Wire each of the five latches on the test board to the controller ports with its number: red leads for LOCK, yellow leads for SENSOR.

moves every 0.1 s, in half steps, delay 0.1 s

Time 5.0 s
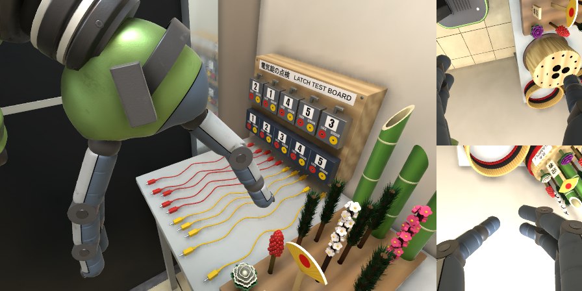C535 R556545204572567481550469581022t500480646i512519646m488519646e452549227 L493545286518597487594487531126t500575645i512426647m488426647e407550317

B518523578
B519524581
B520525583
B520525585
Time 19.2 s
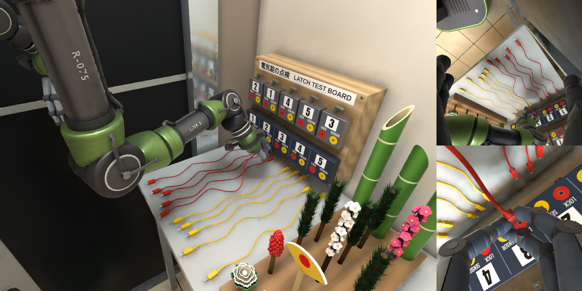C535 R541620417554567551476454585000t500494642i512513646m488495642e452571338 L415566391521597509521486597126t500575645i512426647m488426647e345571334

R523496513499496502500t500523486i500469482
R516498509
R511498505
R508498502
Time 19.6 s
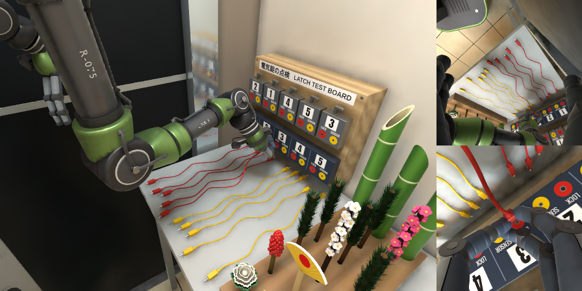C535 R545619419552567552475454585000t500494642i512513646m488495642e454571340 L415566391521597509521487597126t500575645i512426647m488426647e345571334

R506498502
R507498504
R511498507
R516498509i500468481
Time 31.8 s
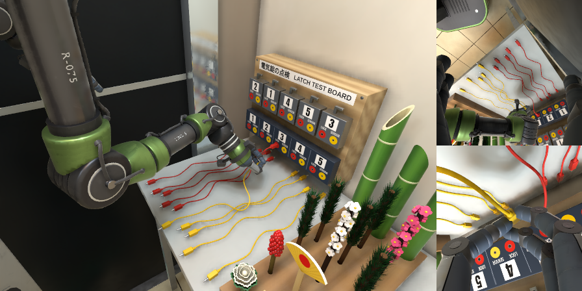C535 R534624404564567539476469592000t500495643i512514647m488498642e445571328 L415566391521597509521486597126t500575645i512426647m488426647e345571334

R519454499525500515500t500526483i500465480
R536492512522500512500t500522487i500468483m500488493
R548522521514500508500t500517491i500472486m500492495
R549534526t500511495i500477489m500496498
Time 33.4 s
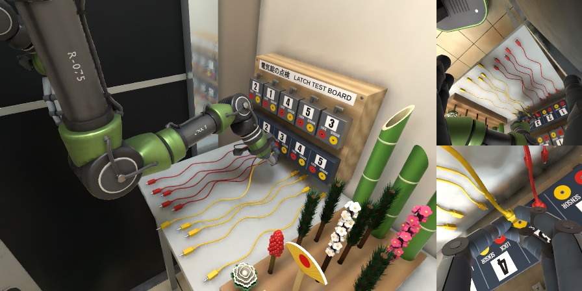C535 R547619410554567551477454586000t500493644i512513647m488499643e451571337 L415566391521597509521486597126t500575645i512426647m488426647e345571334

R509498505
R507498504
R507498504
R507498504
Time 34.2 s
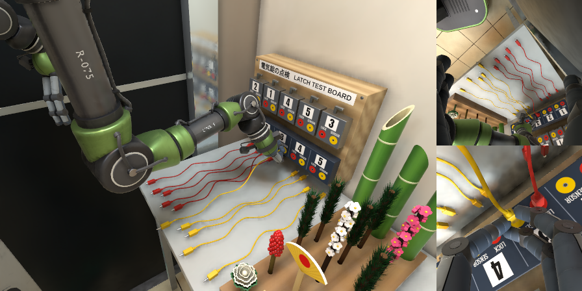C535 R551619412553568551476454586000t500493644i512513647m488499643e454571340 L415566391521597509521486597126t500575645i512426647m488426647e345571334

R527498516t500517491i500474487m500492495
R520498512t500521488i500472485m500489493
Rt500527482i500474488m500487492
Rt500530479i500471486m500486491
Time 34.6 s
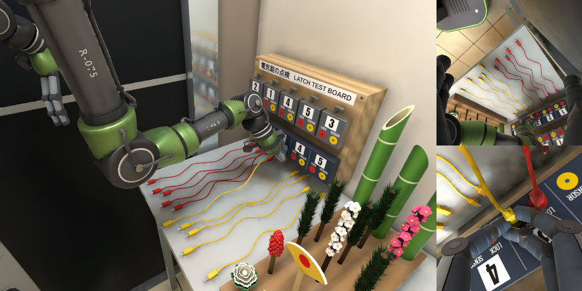C535 R553619414553568551476455586000t500493644i512513646m488498642e457571342 L414566391521597509521486597126t500575645i512426647m488426647e345571333

Rt500530478i500470484m500485490
R512496508t500529479i500469484
R507494504m500486491
R500492500t500523485i500474488m500489493
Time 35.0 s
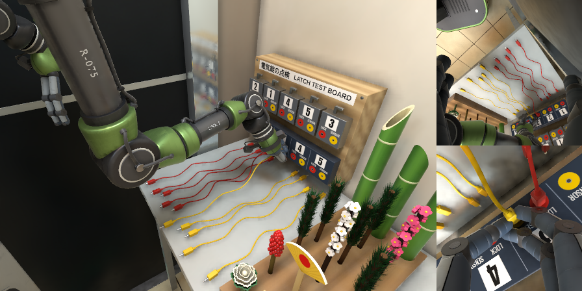C535 R554620414553568551476455586000t500496642i512514646m488496641e457571342 L414566391521597509521486597126t500575645i512426647m488426647e345571333

R498492501t500509495i500490496m500496497
R497492503t500499500i500501500m500501500
R497494503t500499500i500502500m500502500
Rt500498500i500503500m500503500
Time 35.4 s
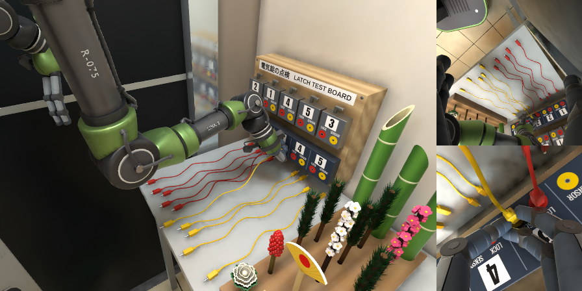C535 R553619414553568551476454586000t500493643i512515647m488498641e456571342 L415566391521597509521487597126t500575645i512426647m488426647e345571334

Rt500498499i500504499m500504500
Rt500494501i500505500m500513503
Rt500493502i500502500m500515505
Rt500492503i500499500m500515505
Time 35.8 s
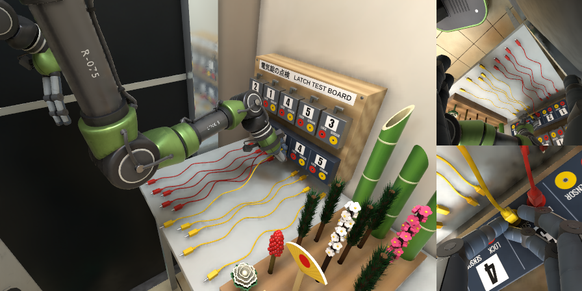C535 R553619414554568551476454586004t500489643i512519646m488502641e456571342 L415566391521597509521486597126t500575645i512426647m488426647e345571334

Rt500495502m500516505
Rm500517505
R496498499499502498500t500499500m500518505
R490498497496504493500m500518506
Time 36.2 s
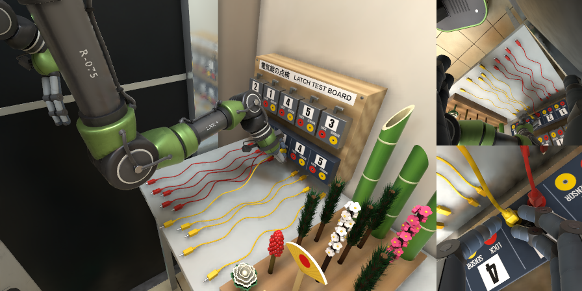C535 R552619414554568551477454586015t500482645i512518646m488510643e456571341 L415566391521597509521486597126t500575645i512426647m488426647e345571334

R485500496494506490500m500518505
R483500495494508490500m500515504
R487500494m500511503
R493500496497502497500m500505502
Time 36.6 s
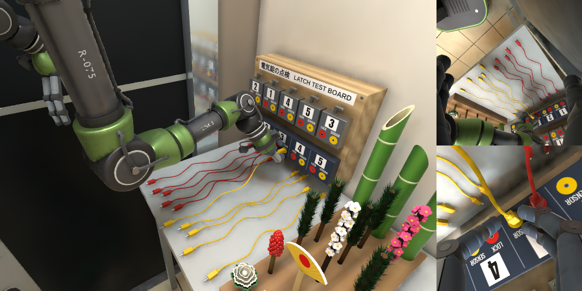C535 R551619413558566547478458588022t500482645i512518646m488524648e454571340 L415566391521597509521486597126t500575645i512426647m488426647e345571334

Rm500500501
Rm500497500
Rm500495499
Rm500492498
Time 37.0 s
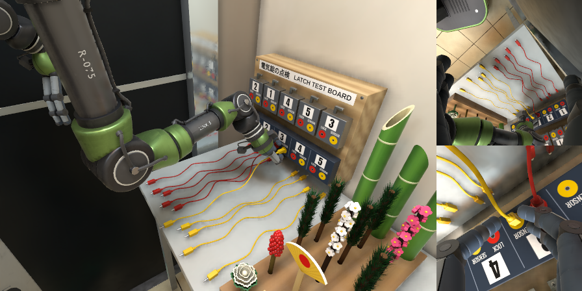C535 R550620413559566545478459589024t500482645i512518646m488528650e454571340 L415566391521597509521486597126t500575645i512426647m488426647e345571334

R497498497m500492497
R495498496t500503500i500497500m500492498
R495500495t500505500i500495500m500492499
hold
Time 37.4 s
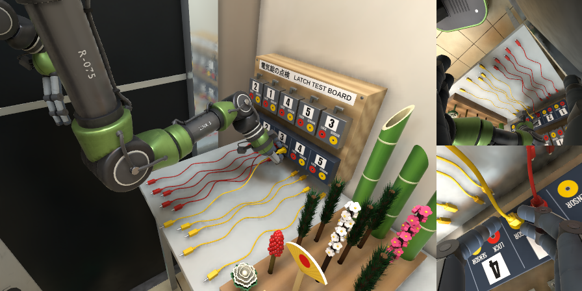C535 R550620413559567545478459589019t500482645i512517646m488519647e454571340 L415566391521597509521487597126t500575645i512426647m488426647e345571334

R499500498t500505500i500495500m500495500
R499500498t500505500i500495500m500495500
Rt500505500i500495500m500495500
R499502498t500505500i500495500m500494500
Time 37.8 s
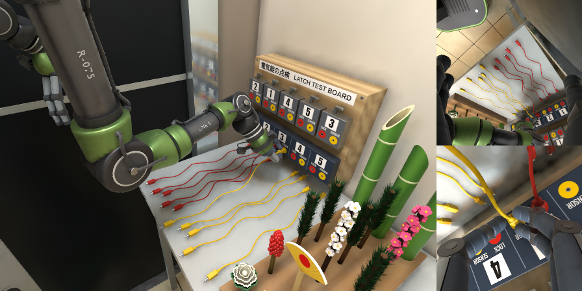C535 R550620412559566545478459589007t500489645i512512647m488513647e454571340 L415566391521597509521486597126t500575645i512426647m488426647e345571334

Rt500505500i500495500m500493499
Rt500499500i500498500m500492499
R501502498t500505498i500496499m500494498
Rt500513494i500490496m500487495
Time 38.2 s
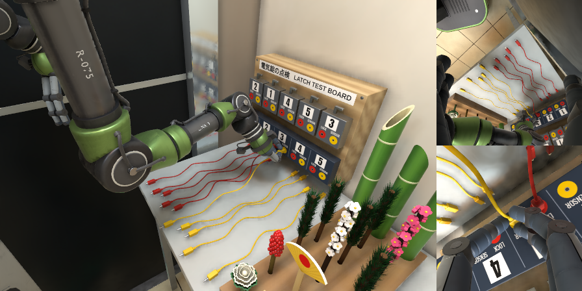C535 R549620412560566546478459588002t500491646i512508647m488511648e454571339 L415566391521597509521486597126t500575645i512426647m488426647e345571333

Rt500520489i500484492m500481491
Rt500522488i500483491m500480490
R501504498t500520489
Rt500517490
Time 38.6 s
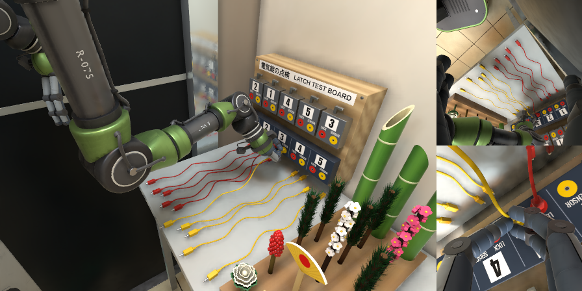C535 R549620412560566546478459588000t500496643i512508647m488507646e453571339 L415566391521597509521486597126t500575645i512426647m488426647e345571333

R505504504m500485493
R511504505
R516502509
R522502512
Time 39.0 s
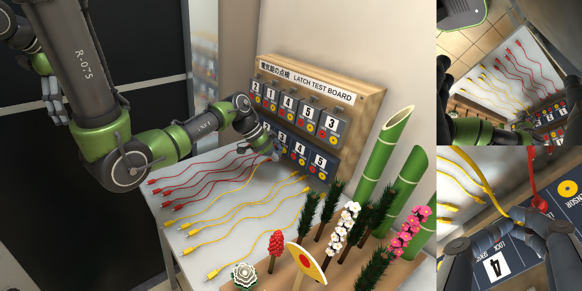C535 R549620412559566545478459589000t500496643i512508647m488506645e454571340 L414566391521597509521486597126t500575645i512426647m488426647e345571334

R525502515500502500500
R529502516
R529502516
R529502516
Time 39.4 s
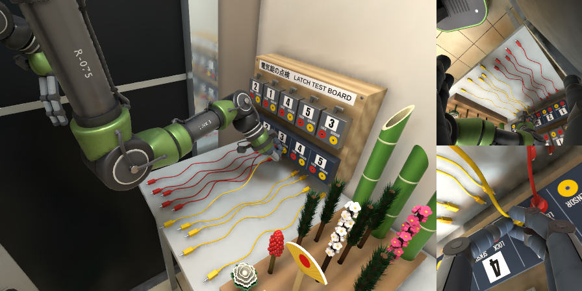C535 R550619412559567545478460589000t500496643i512508647m488505645e455571341 L414566391521597509521486597126t500575645i512426647m488426647e345571333

hold
hold
R514500508
R504498501t500517492
R502498499t500510495i500489494m500493497
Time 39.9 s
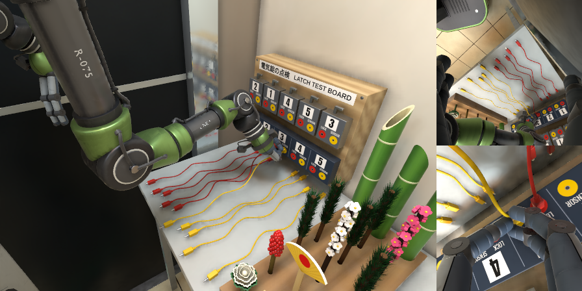C535 R550619412559567545478460589000t500496643i512508647m488504645e455571341 L414566391521597509521486597126t500575645i512426647m488426647e345571334

Rt500496500i500500498m500505500
Rt500486502i500508499m500512502
Rt500484503i500509500m500514502
Rt500485503i500510501m500510502
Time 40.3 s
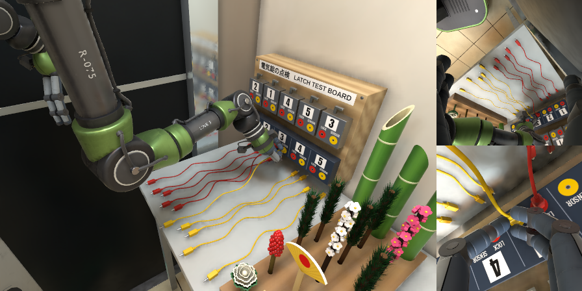C535 R550619413560567545478460589011t500485644i512513646m488513646e454571340 L415566392521597509521487597126t500575645i512426647m488426647e345571334

Rt500495501i500508501
Ri500502500m500501500
Rt500502500i500499500
hold
hold
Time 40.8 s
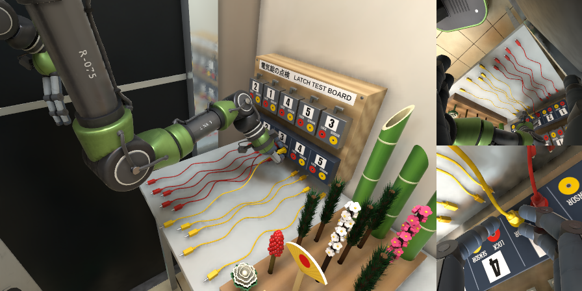C535 R550619412560567545478460589020t500481646i512518647m488517646e454571340 L415566391521597509521487597126t500575645i512426647m488426647e345571334

hold
R491494494
R484488489t500499500i500501500m500502500
R472474482
R462464479
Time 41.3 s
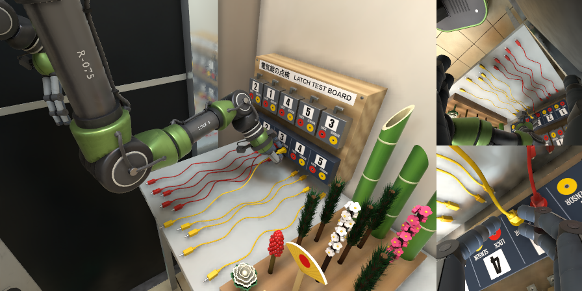C535 R549618412560567545478460589020t500481646i512518647m488518646e453571339 L415566391521597509521487597126t500575645i512426647m488426647e345571334

R451462482499498498500t500499500
R443470497497494497500
R434500530491488494500
R429530562486482490500
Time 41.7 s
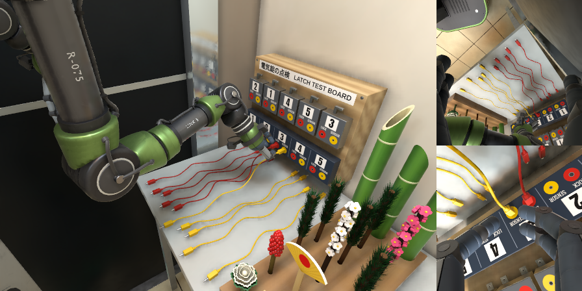C535 R540612410560566545476461589022t500480646i512519647m488519646e449571334 L415566391521597509521486597126t500575645i512426647m488426647e345571334

R428558588483476487500
R432568597481474485500
R448576592485478488500
R472576579488484491500
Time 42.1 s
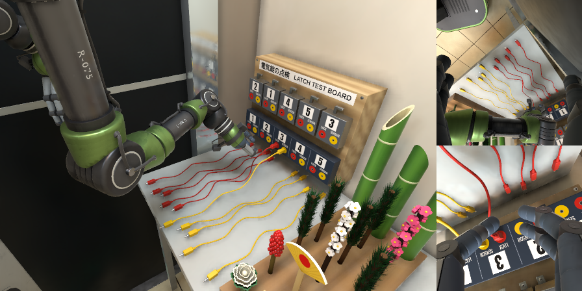C535 R527624427559566546460475588022t500480646i512519647m488519646e451571339 L415566391521597509521486597126t500575645i512426647m488426647e345571334

R504574561493490494500
R529568547
R541554538
R543538532
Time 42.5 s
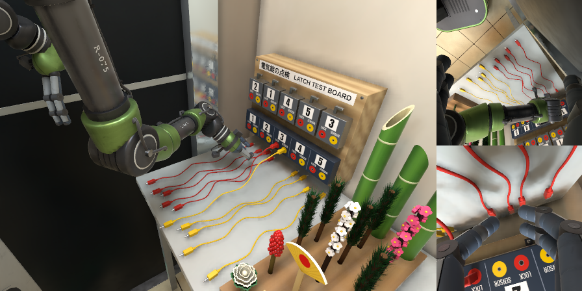C535 R530637437559566547455478587022t500480646i512519647m488519646e457570351 L415566391521597509521486597126t500575645i512426647m488426647e345571334

R530520519
hold
hold
hold
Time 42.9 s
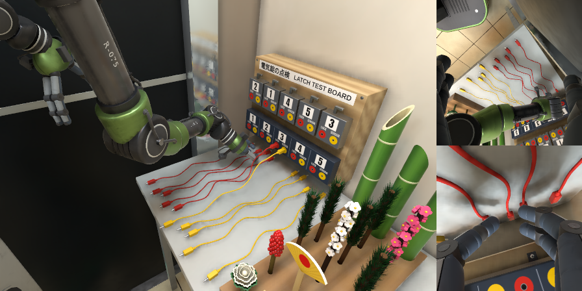C535 R534640440559566547455478587022t500480646i512519647m488519646e459569355 L415566391521597509521487597126t500575645i512426647m488426647e345571333

hold
R498498499
R503506497495508496500
R507516489486526492500
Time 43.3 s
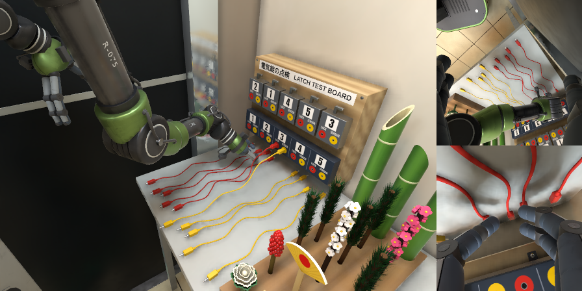C535 R534640439559566546456479587022t500480646i512519647m488519646e459568356 L415566391521597509521486597126t500575645i512426647m488426647e345571333

R509522488482532489500
R505520491488524491500
R496516491
R485508486499504498500
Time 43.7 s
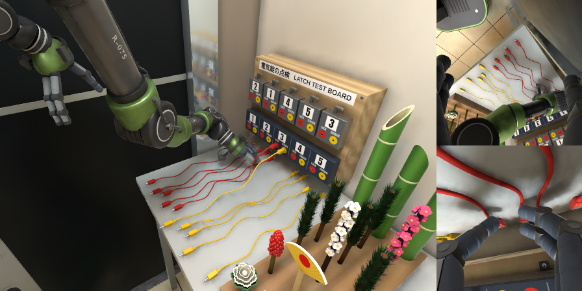C535 R536644438568566531469488594022t500480646i512519647m488519646e462566365 L415566392521597509521487597126t500575645i512426647m488426647e345571333

R471502476
R459502468
R452502464
R450502463
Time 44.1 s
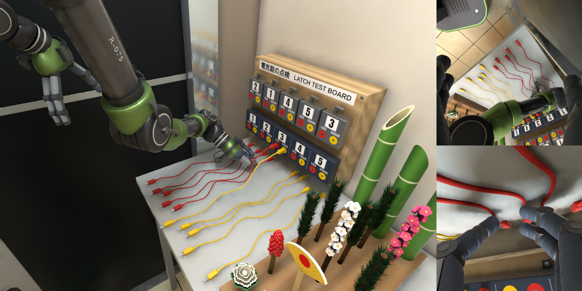C535 R531644434569565531470488595023t500480646i512520647m488519646e460567362 L415566391521597509521486597126t500575645i512426647m488426647e345571333

R452500464
R459498468i500498499
R471490478
R488476491501500502500i500497499
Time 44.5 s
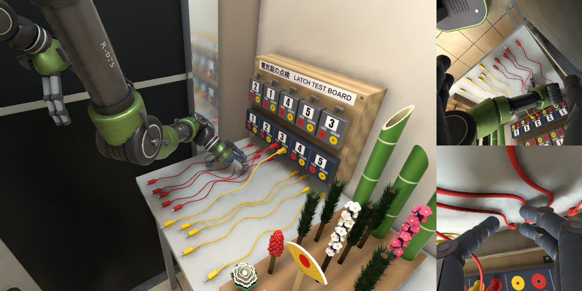C535 R524644429569565530470488595023t500480646i512520647m488519646e456569354 L415566391521597509521487597126t500575645i512426647m488426647e345571333

R511472507505502504500i500499500
R533478524511504507500
R548490536516504511500
R557494541518506511500i500501500
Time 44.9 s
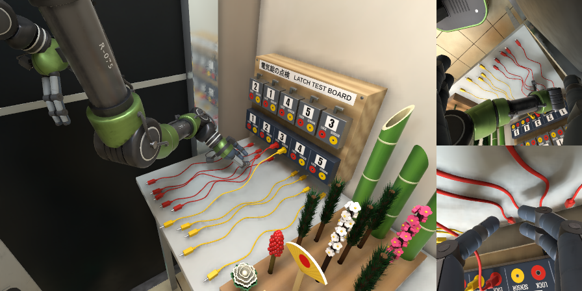C535 R526640431568566532471484594022t500480646i512518646m488519646e456569353 L415566391521597509521486597126t500575645i512426647m488426647e345571333

R559496543518506511500
R559496543518506511500
R547496534516504509500
R526496519
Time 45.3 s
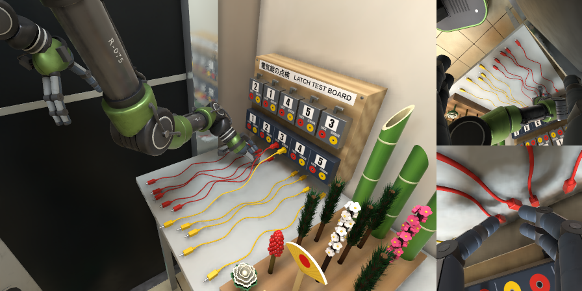C535 R537640439564567537476472593023t500480646i512519646m488519646e461567360 L415566391521597509521486597126t500575645i512426647m488426647e345571333

hold
hold
R499498498
hold
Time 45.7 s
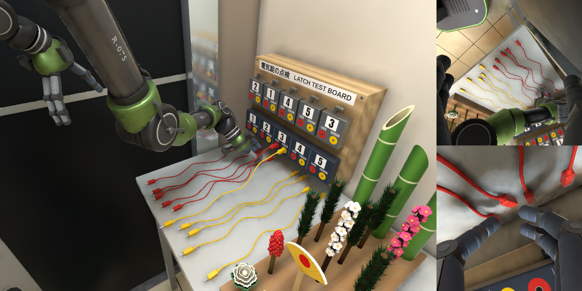C535 R539640441564567539477469592023t500480646i512519646m488519646e463566363 L415566391521597509521486597126t500575645i512426647m488426647e345571333

R501500498500488500500
R500500500500466500500
R500506500500456500500t500502499i500499500m500499500
R500510500500462500500t500506498i500496499m500496499
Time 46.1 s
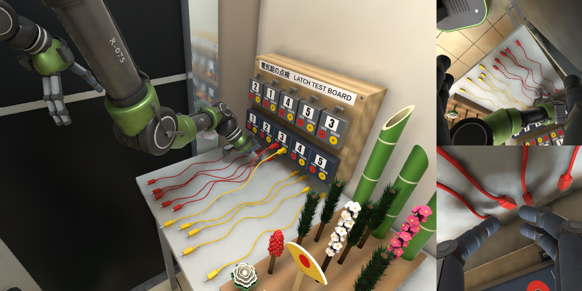C535 R539641441557567547464469588022t500480645i512519646m488519646e462568358 L415566391521597509521487597126t500575645i512426647m488426647e345571333

R500516500500476500500t500501500i500499500m500499500
R500518500t500510497i500493498m500492498
R498518499t500501501i500498501m500498501
R498512499t500502501i500497501m500497501
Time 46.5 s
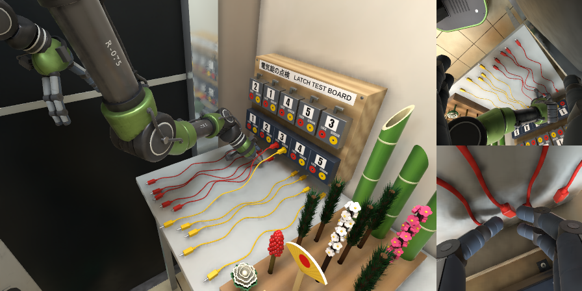C535 R539644441551567553455469583010t500487644i512514645m488514646e462568357 L415566391521597509521486597126t500575645i512426647m488426647e345571333

Rt500501502i500498501m500497501
Rt500503501i500496500m500495500
R499500498t500504500i500495500m500495500
Ri500498500m500495500
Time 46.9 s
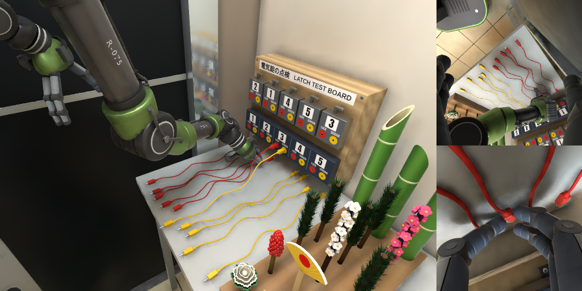C535 R539645441552567553455469583007t500488646i512513647m488511647e463568358 L415566391521597509521486597126t500575645i512426647m488426647e345571333

Rt500499500i500500499m500495500
Rt500503499i500497499m500498499
Rt500516492i500485494m500489494
Rt500528483i500475488m500480488
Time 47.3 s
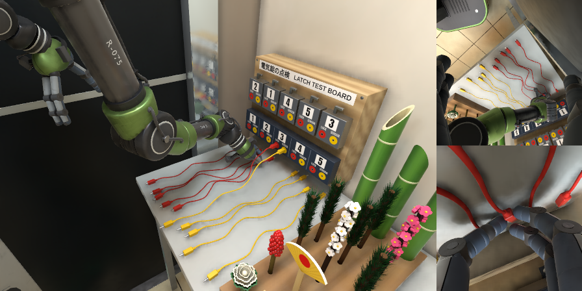C535 R539645441552567553455469583003t500490645i512513647m488506646e463568358 L415566391521597509521486597126t500575645i512426647m488426647e345571333

Rt500532477i500469483m500476485
Rt500529480i500468482m500481488
R498498499t500527482i500467482m500484490
Rt500524485i500469483m500487492
